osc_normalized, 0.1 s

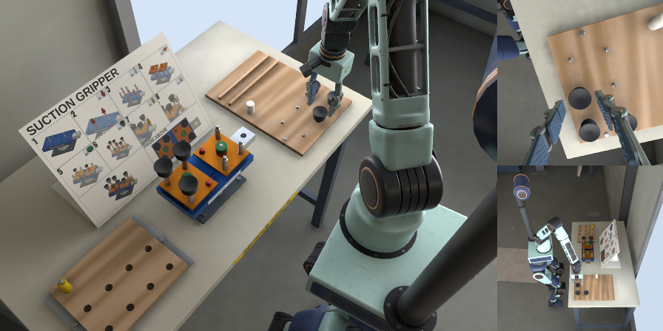R 296 -351 884, 0 0 -100, 99 -14 0, 56. Base. Camera 43 483 1794, 29 -50 -82, -86 -51 0

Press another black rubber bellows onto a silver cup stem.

[-0.002, -0.002, -0.063, 0.000, 0.000, 0.000, 0.19, 0.000, 0.000, 0.000]
